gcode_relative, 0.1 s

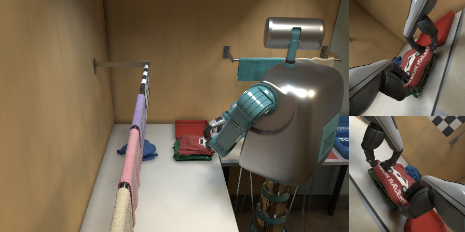R 481 -155 62, 18 16 -97, 53 81 23, 23, tips 15 28 125, 21 66 125, 4 67 125. L 390 -54 62, 19 16 -97, -95 -23 -22, 9, tips 16 -39 122, 21 -63 124, 4 -63 124. Base. Camera -419 1155 986, 60 -66 -45, -74 -67 0

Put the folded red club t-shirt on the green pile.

T1 G91 G1 X0.0 Y0.0 Z0.0 A0.0 B0.0 C0.0 S29.0
T1 M100 (thumb) -0.1 -0.9 0.0
T1 M100 (index) -0.1 1.7 -0.2
T1 M100 (middle) -0.5 1.8 0.4
T2 G91 G1 X0.0 Y0.0 Z0.0 A0.0 B0.0 C0.0 S18.9
T2 M100 (thumb) -0.6 7.0 1.4
T2 M100 (index) 0.0 -4.5 1.0
T2 M100 (middle) 0.0 -3.4 0.5
